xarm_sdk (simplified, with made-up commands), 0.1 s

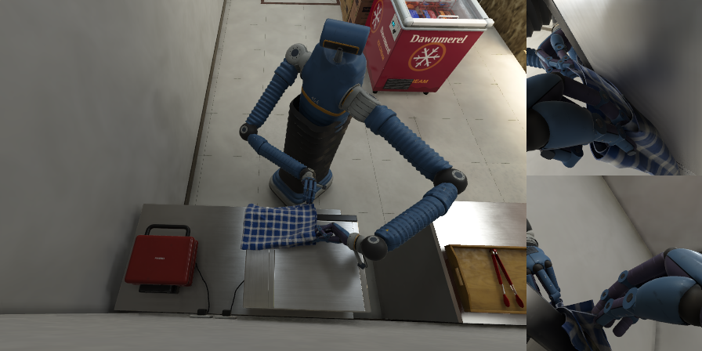R 553 428 1183, 78 62 10, -8 -6 99, 0, tips 15 41 143, 22 46 143, 6 44 142, -10 42 138. L 688 570 1243, 79 -51 -34, 61 67 42, 0, tips 15 -38 144, 23 -51 142, 1 -43 141, -10 -35 58. Camera 1007 640 2267, -30 -37 -88, -77 64 0
right.set_servo_cartesian([553.3, 427.6, 1183.3, 84.1, 0.0, 128.8])
right.set_gripper_position(0)
right.move_thumb(14.6, 40.7, 143.5)
right.move_index(22.4, 46.0, 143.2)
right.move_middle(5.7, 44.4, 142.1)
right.move_ring(-10.5, 42.1, 137.5)
left.set_servo_cartesian([688.0, 570.2, 1242.8, 128.8, 57.1, 91.5])
left.set_gripper_position(0)
left.move_thumb(15.2, -37.9, 143.8)
left.move_index(23.2, -50.6, 141.5)
left.move_middle(1.3, -42.7, 140.9)
left.move_ring(-9.5, -35.3, 58.0)

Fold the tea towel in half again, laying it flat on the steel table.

right.set_servo_cartesian([553.8, 428.4, 1187.5, 84.8, -0.1, 128.8])
right.move_thumb(17.6, 73.2, 135.3)
right.move_index(17.7, 26.3, 132.6)
right.move_middle(5.3, 33.7, 136.8)
right.move_ring(-10.5, 42.0, 137.5)
left.set_servo_cartesian([688.0, 570.0, 1242.9, 128.8, 57.1, 91.5])
left.move_thumb(17.4, -68.0, 137.2)
left.move_index(20.1, -36.4, 135.2)
left.move_middle(5.2, -30.8, 133.2)
left.move_ring(-9.5, -35.4, 58.0)
